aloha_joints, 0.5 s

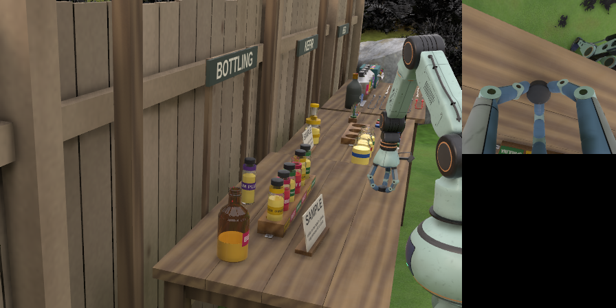R joints 64 43 102 9 32 -154, 205 -463 48, 0 -1 -100, 14 99 -1, 32, tips 0 -25 145, 21 12 144, -20 12 144. Torso joints 307. Base. Camera 117 1528 743, 31 -90 -30, -94 -34 4
[1.123, 0.751, 1.785, 0.158, 0.564, -2.682, 0.22, 0.000, -0.025, 0.145, 0.021, 0.012, 0.144, -0.020, 0.012, 0.144, 0.307, 0.000, 0.000, 0.000]

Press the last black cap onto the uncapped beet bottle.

[0.940, 0.613, 1.782, 0.117, 0.690, -2.374, 0.12, 0.000, 0.002, 0.131, -0.011, -0.006, 0.123, 0.011, -0.006, 0.122, 0.307, 0.000, 0.000, 0.000]
